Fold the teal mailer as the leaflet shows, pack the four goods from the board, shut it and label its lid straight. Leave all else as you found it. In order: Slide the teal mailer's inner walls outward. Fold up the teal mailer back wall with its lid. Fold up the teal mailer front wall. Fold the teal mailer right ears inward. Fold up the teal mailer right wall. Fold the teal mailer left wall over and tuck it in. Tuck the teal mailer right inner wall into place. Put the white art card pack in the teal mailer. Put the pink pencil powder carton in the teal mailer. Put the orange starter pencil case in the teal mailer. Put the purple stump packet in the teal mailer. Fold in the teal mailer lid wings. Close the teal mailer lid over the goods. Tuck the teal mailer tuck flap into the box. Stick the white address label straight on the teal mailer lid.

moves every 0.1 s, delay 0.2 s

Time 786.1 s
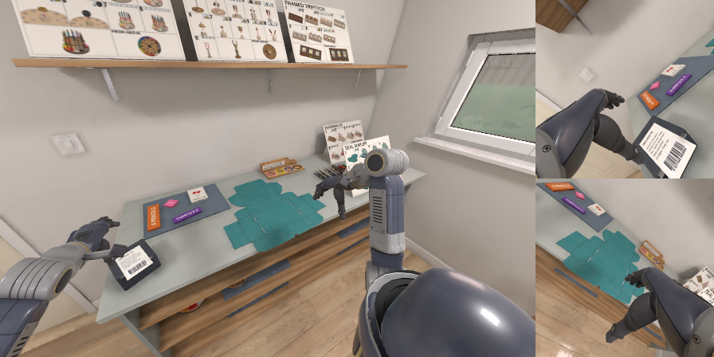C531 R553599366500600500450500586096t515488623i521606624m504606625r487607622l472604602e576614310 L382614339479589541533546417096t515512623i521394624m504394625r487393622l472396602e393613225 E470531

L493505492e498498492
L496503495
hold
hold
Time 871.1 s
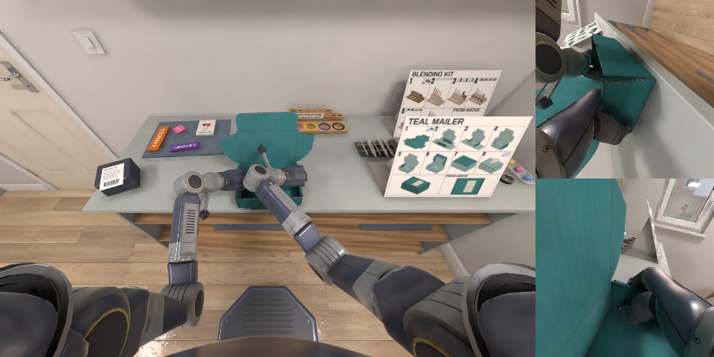C552 R531643366524583550595469505006t514535624i521557625m504554626r488555621l472554609e540623279 L473645358500573569400499501003t515460623i519442624m503442624r487442621l472443609e449633256 E500552

R498508498510501500500t503513496m500499499
R499509498508501499500t503512496m500497498
hold
hold
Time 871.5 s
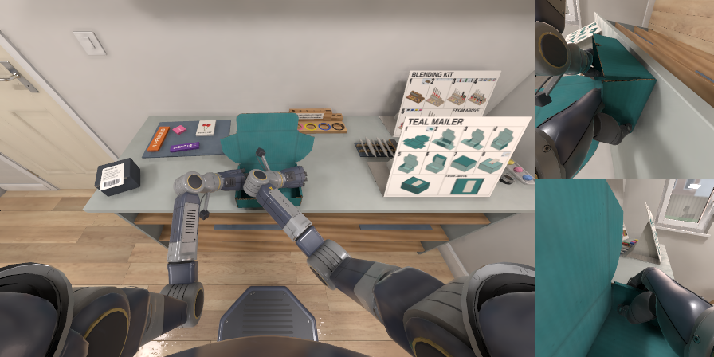C552 R531643366523580555595469506006t513536624i521558625m504555626r488555621l472554609e542625277 L473645358500573569400499501003t515460623i519442624m503442624r487442621l472442609e449633256 E500552

R500504499504501500500
R500499500502500500500 L502502499
R500494503503501500500 L502498502
R499489507 L501494507
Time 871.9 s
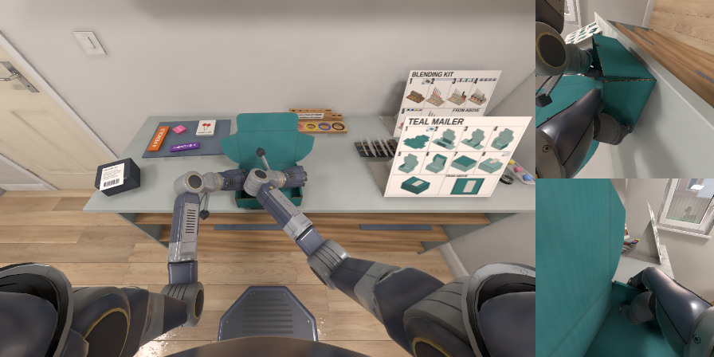C552 R531643366522582553595469508006t514536624i521558625m504555625r488555621l472554609e542624277 L473645358500573568400499501003t515460623i519442624m503442624r487442621l472442609e449633256 E500552

R498491513 L499493514501502499500
R497494517503502499500 L498494520501502499500
R496497521 L497496524501502499500
R496499523501501500500 L497498525
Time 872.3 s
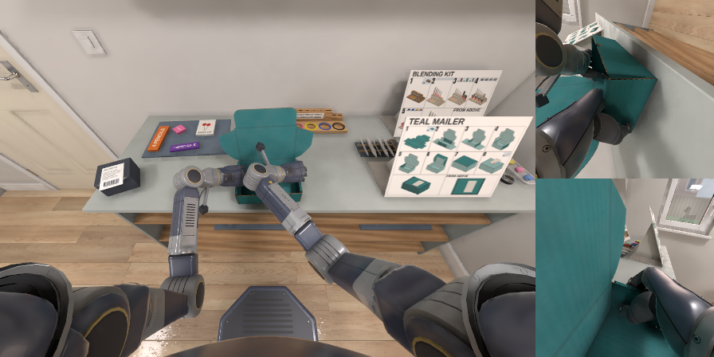C552 R530640370523581555595469507006t514536624i521558625m504556626r488555621l473554609e541623279 L473643363501573569400500502003t515460623i519442624m503442624r487442621l472443609e449632259 E500552

R496500521 L497500524501501500500
R497502519500502500500 L498502521501501500500
R497505514 L499505515
R498508509t501508498i500495499m500497499 L499508510500501500500t502476489i501515494m501505498r501502500l499500500
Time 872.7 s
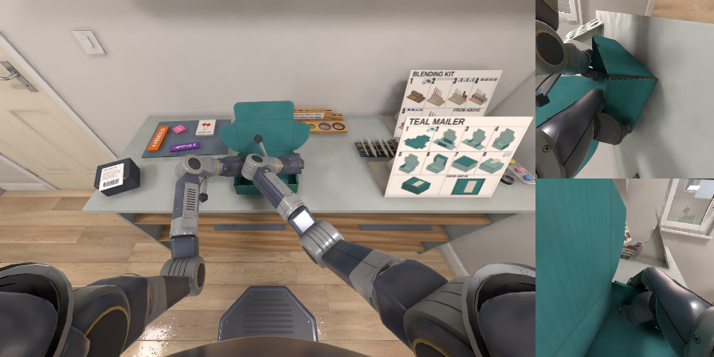C552 R529640380524580555595468505006t514536624i521558625m504556626r488555621l473554609e537617286 L471643374503572569400500504003t515460623i519442624m503442624r487442621l472443609e448629269 E500552

R499506503t500503499i500498499m500499499 L500506504t500491497i501505498m500502499r500501500l499500500
Rt501500500i500501500m500501500r500501500l500501500 L501505501t500501500i499499500m500499500r500499500l500499500
Rt501498500i500502500m500503500r500503500l500502500 Lt500502500i499497500m500498500r500498500l500498500
Rt501497500i500503500m500504500r500504500l500503500 Lt500502499i499496500m500496500r500496500l501496500
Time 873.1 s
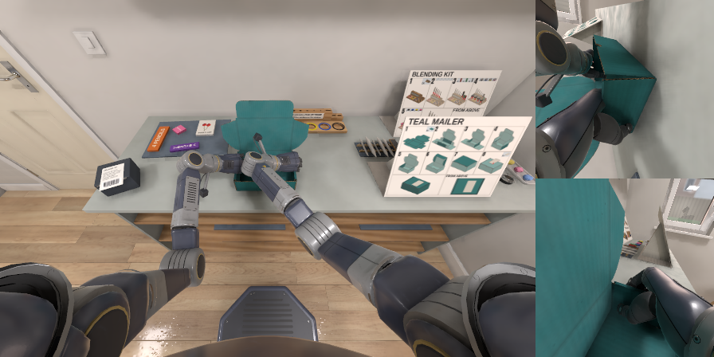C552 R528643384524581554595468504008t514535624i521559626m504556626r488555621l473554609e534613291 L470645378503573568400500505006t515462623i520441625m503441624r487442621l471442609e447627275 E500552

Rt500496500i500504500m500504500r500505500l500504500 Lt500503499i500496500m500495500r500495500l500495500
Rt500489500i500511500m500513500r500513501l501517500 Lt500514500i500488500m500488500r500490500l500485500
Rt500485500i500515500m500514500r500517501l501526499 L499504499501500500500t500521501i501485501m500486501r501489500l500486501
Rt501488500i500511500m500514500r500514500l501523498 Lt500515502i501489501r501489500l500488500
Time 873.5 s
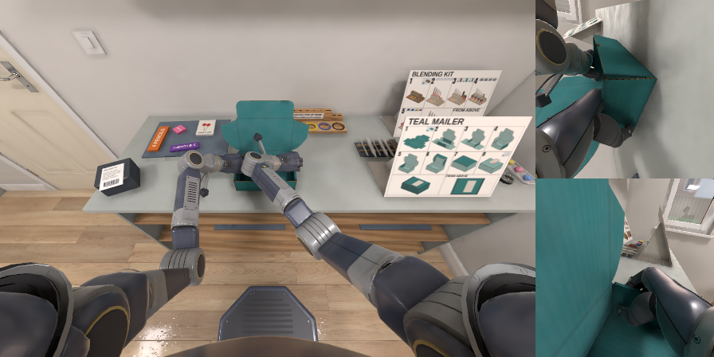C552 R528642384524580554595469504020t514530624i521565626m504563626r488562621l473562609e534613291 L471645378504573568400500505018t515468623i519435625m503434624r487435621l471434609e447626275 E500552

Rr500508500l500511499 Lt500507501r500492500l501493499
Rm500503500l499499500 Li501499500
Rl499496501 Lr500498500
hold
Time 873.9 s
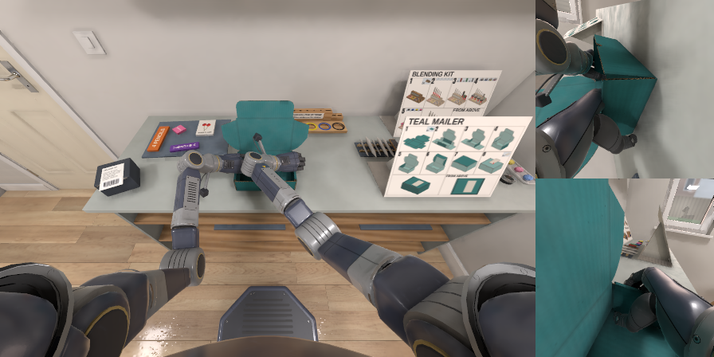C552 R528642384525580554595468504043t515518624i521576626m504576626r488576622l473583608e534613291 L471645378504573568400501505044t515483624i520424626m503424625r487424621l472422609e447627275 E500552

R500500500
Rl500499500
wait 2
R501484495i500501500 L499484495
R502467490t500499501m500501500r500501500l500501500 L499465492
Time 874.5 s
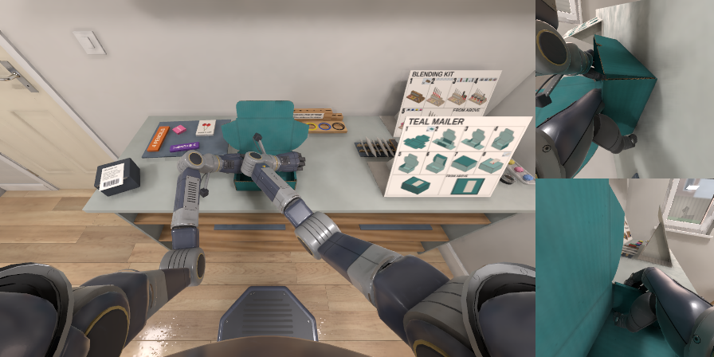C552 R528642384525580554595468504044t515517624i521576626m504576626r488577622l472579609e534612291 L471645378504573568400500505044t515483624i521424625m503424625r487423621l472421609e447627275 E500552

R504459487e508502500 L498454490500499499500
R506461486501499500500t500499500i500501500r500501500 L496455487498496499500
R510469484502491501500 L488466485495492498500
R515476481503483502500 L479478484491488496500
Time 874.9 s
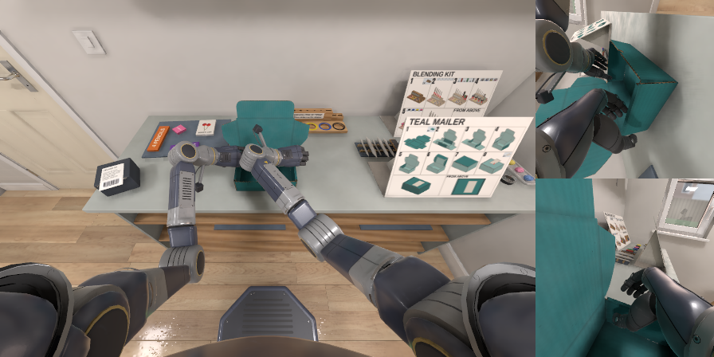C552 R529627379524580555595469504046t515516625i521577626m504577626r488578622l472580609e537615289 L469628374503574568400501503044t515483624i521424625m503424625r487423621l472421609e447625277 E500552

R521483477503478503500t500499500m500501500r500501500l500501500 L472485483489486494500t500505500i500495500m501494500r500495500l500497500
R527490473504476503500 L465491481488484494500
R531495471505474503500i500501500 L460495482487483494500t500507500i500493500m500493500r500493500l500493500
R532497470505473504500 L457496486486482494500t500508500i500493500m500493500r500492500l500492500
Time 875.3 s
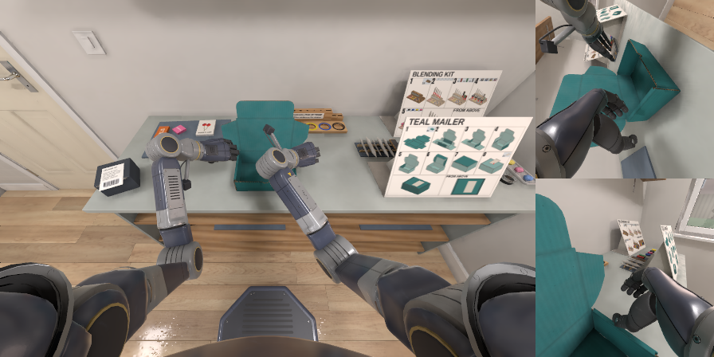C552 R535620371506579562592472528047t515516624i521577626m504578626r488578622l472580609e547623279 L459622367497582558401507485049t515485624i521421625m504421625r487421621l472419609e446625277 E500552

R531498471504474504500t500499500r500501500l500501500 L457496491487483494500i500494500m500494500
R529498473504476503500 L458497494488484494500t500509500i500491500m500491500r500491500l500494499
R527497475504478502500i500501500m500501500 L460497495489485495500t500504500i500496500m500496500r500496500l501499500
R525497477504479502500 L464497495489486496500t500510500i500490500m500490500r500490500l500492497
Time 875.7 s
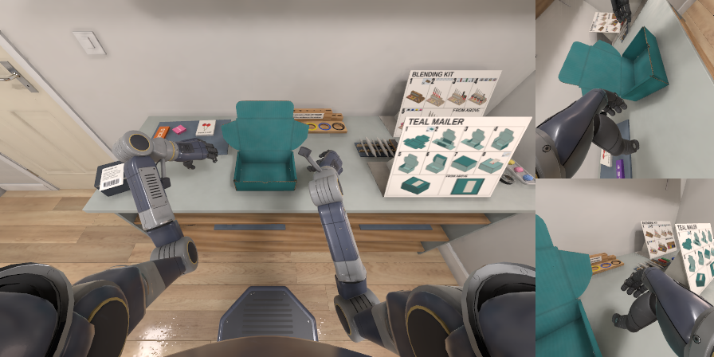C552 R547619359476575562576474560048t515515625i521578626m504578626r487579622l472581609e556633251 L440620361493592539410511458066t515494624i521413625m504412625r487412621l472410609e442624279 E500552

R524498479504480503500 L466498496490487496500t500509500i500492500m500492500r500492500l500492497
R524499479504481503500t500499500r500501500l500501500 L466498496491488496500t500506500r500494500l499494497
R524498478504479503500 L464497495490487495500t500508499i500493499m500492500r500493500l499493496
R524498477504477503500i500501500m500501500 L462497495489485495500t500504499i500496499m500495499r500495500l500496498
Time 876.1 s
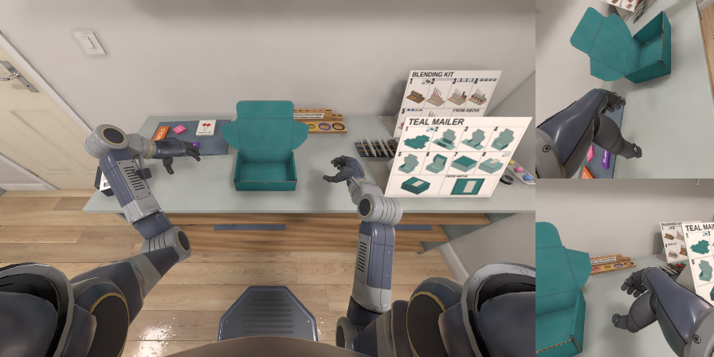C552 R559618348453569555553472580049t515515625i521579626m504579626r487580622l472581609e552633236 L422620359494598520423508437089t515506625i521401626m504401626r487401622l472401605e435619285 E500552

R527498475504475503500 L458497495488484495500t500506499i500495499m500494500r500494500e484484514
R529498474504473503500t500499500r500501500l501501500 L459497495488485495500m500497500l500498499
R530498473504472504500 L475498496493490497500
R528498474504474504500 L491499498
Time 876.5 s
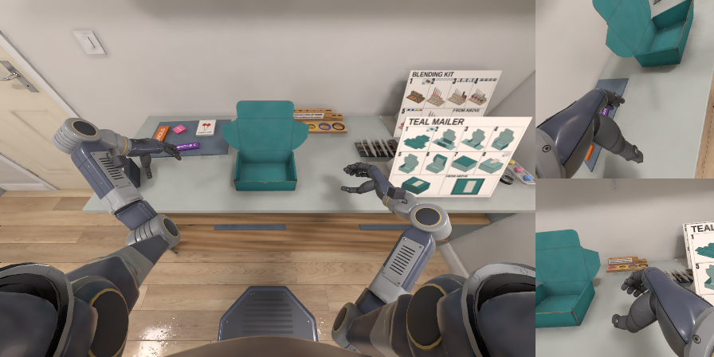C552 R569617338436565541527469591051t515514625i521580626m504580626r487580622l472582609e553634241 L407619356499600504438502422096t515512623i521395624m504394625r487394622l472397603e430614290 E500552

R517498483502483502500 L500499499
hold
R499500499
hold
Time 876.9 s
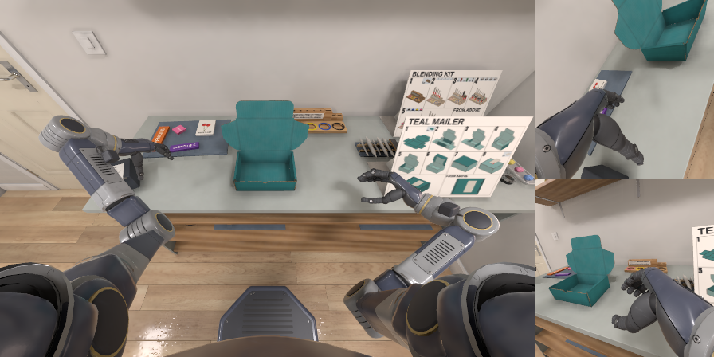C552 R578616329424560524501465594052t515513625i521580626m504580626r487581622l473583609e563632254 L402619356500600500443500418096t515513623i521394624m504394625r487393622l472395602e426611291 E500552

hold
hold
L501499498
hold
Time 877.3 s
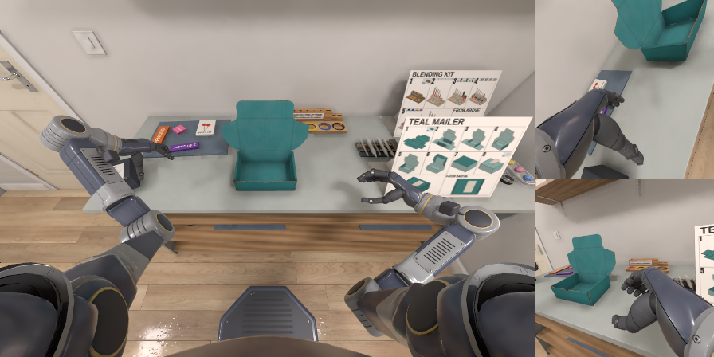C552 R578616329424560523501465594052t515513625i521580626m504580626r487581622l473583609e564632255 L402619356500600500443500418096t515513623i521394624m504394625r487393622l472395602e426611291 E500552

hold
L500499499
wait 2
B500502498
B501509491
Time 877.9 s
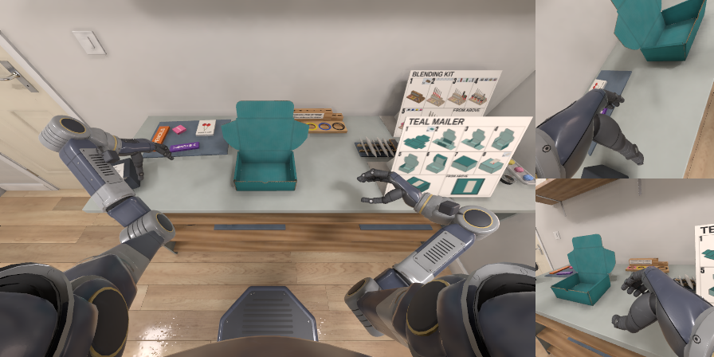C552 R578616329424560523500465594052t515513625i521580626m504580626r487581622l473583609e564632255 L402619355500600500443500418096t515513623i521394624m504394625r487393622l472395602e426611291 E500552

B501519481
B502528471
B503537462
B504545454
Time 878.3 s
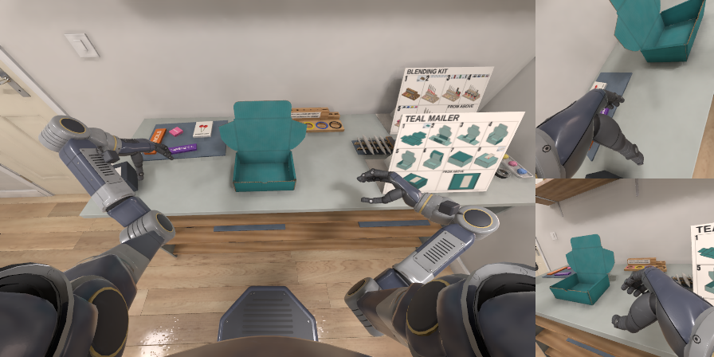C552 R577617329423560522501466594052t515513625i521580626m504580626r487581622l473583609e564632255 L402618355500600500443500418096t515513623i521394624m504394625r487393622l472395602e426611290 E500552

B505552446
R499499499 B506557440
B507561436
B508564434
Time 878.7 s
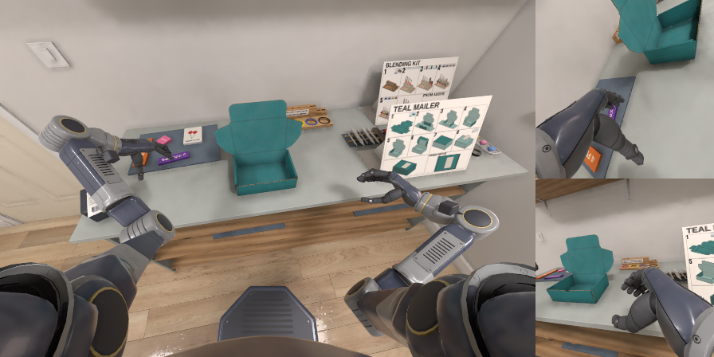C552 R578616329423560523500465594052t515513625i521580626m504580626r487581622l473583609e563632255 L402618356500600500443500418096t515513623i521394624m504394625r487393622l472395602e426611292 E500552

B508566432
B507566431
B507564433
B507561436
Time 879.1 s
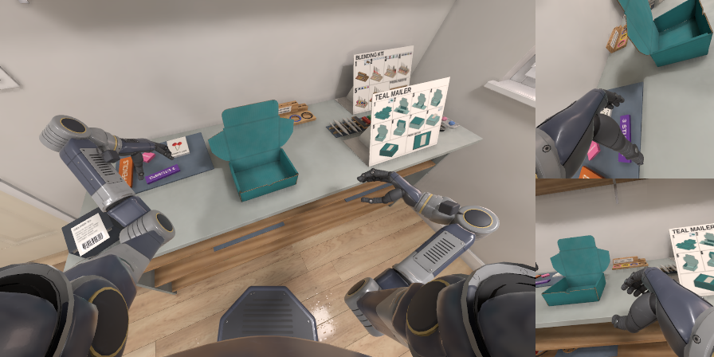C552 R578616329424560523500465594052t515513625i521580626m504580626r487581622l473583609e564632255 L402619356500600500443500418096t515513623i521394624m504394625r487393622l472395602e427611291 E500552

B506557441
B505551447
B505545454
L502498499500500500500 B504537462
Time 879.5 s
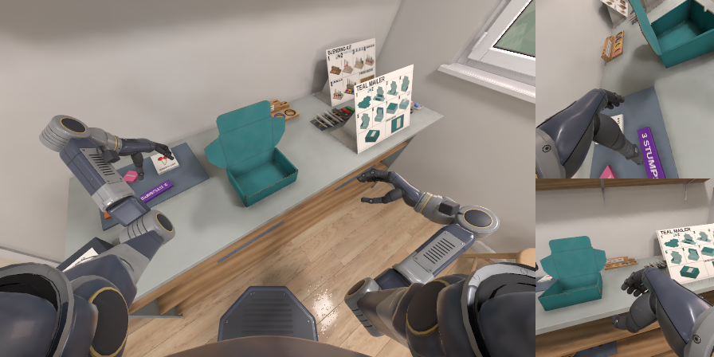C552 R578616329424560523500465594052t515513625i521580626m504580626r487581622l473583609e567632256 L403619356500600500443500418096t515513623i521394624m504394625r487393622l472395602e428611290 E500552

B502528471
B501518481
B500509490
hold
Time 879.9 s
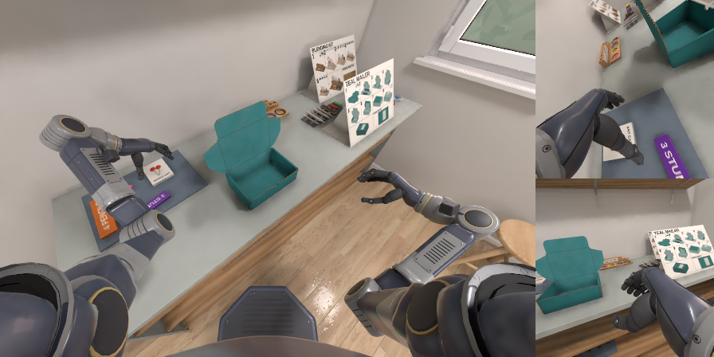C552 R578616329424561523500466594052t515513625i521580626m504580626r487581622l473583609e566632255 L403619356501600499442500418096t515513623i521394624m504394625r487393622l472395602e428611291 E500552

hold
hold
hold
hold
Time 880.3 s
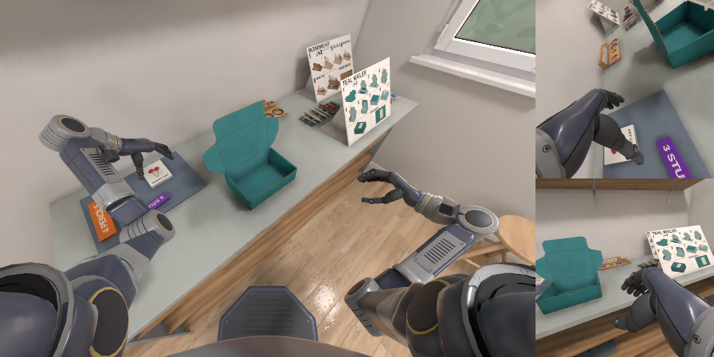C552 R578616329423560523501465594052t515513625i521580626m504580626r487581622l473583609e563632255 L402618356500600500442500418096t515513623i521394624m504394625r487393622l472395602e426611291 E500552

E513496
E539488
E569479
E588473
